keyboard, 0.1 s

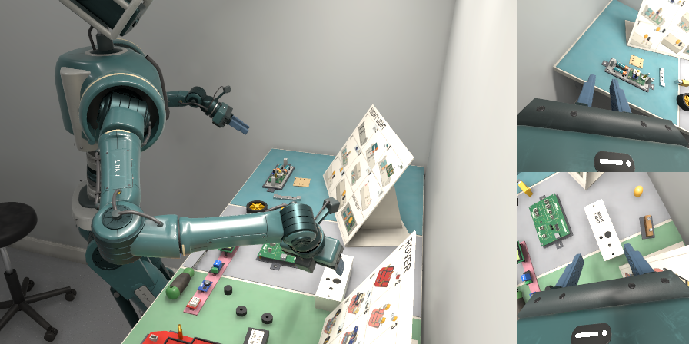R 127 603 773, 30 80 51, 86 -1 -50, 74. L -55 593 1541, 82 57 -6, -5 -2 -100, 27. Base. Camera 732, 0 45 89, 100 1 0

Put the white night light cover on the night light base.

B -3 -5 2.5
